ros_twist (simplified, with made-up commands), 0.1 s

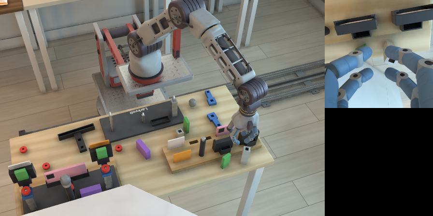R 935 178 145, -1 -1 -100, 16 99 -1, 17, tips 19 -17 147, 18 17 146, -18 16 147, -18 -17 147. Base. Camera 1684 -419 1311, -63 23 -74, 35 94 0

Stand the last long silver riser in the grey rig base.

twist: {linear: {x: 0.081, y: 0.042, z: -0.009}, angular: {x: -0.02, y: -0.01, z: -0.13}}
gripper: {position: 0.018}
thumb: {thumb_x: 0.000, thumb_y: 0.000, thumb_z: 0.000}
index: {index_x: 0.000, index_y: 0.000, index_z: 0.000}
middle: {middle_x: 0.000, middle_y: 0.000, middle_z: 0.000}
ring: {ring_x: 0.000, ring_y: 0.000, ring_z: 0.000}
cmd_vel: {linear: {x: 0.000, y: 0.000}, angular: {z: 0.00}}
